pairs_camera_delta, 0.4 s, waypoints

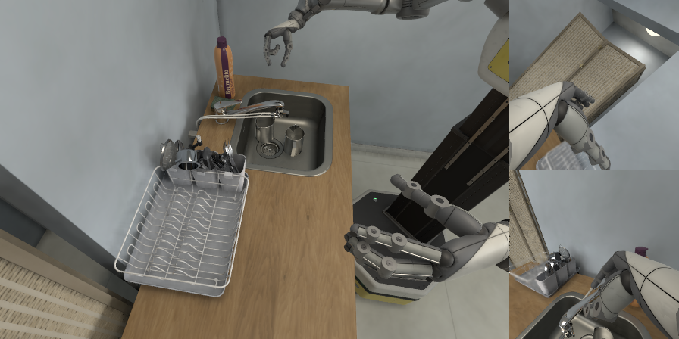R 72 -376 1017, -8 97 21, -99 -6 -11, 20, tips 14 22 134, 16 71 135, 7 47 80, -11 43 71. L 167 47 381, -74 -50 44, 67 -56 49, 104, tips 9 10 133, 25 -112 135, 7 -113 135, -11 -113 131. Camera 994, 0 -57 -82

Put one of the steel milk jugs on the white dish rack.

R: position x=+2 y=+18 z=+90 rotation rx=+17.7 ry=-3.8 rz=-4.3 grip=-20 thumb thumb_x=+1 thumb_y=+18 thumb_z=-3 index index_x=+2 index_y=-17 index_z=-4 middle middle_x=+0 middle_y=+0 middle_z=-3 ring ring_x=+0 ring_y=+1 ring_z=-3 | L: position x=+0 y=+0 z=+0 rotation rx=+0.0 ry=-0.1 rz=+0.0
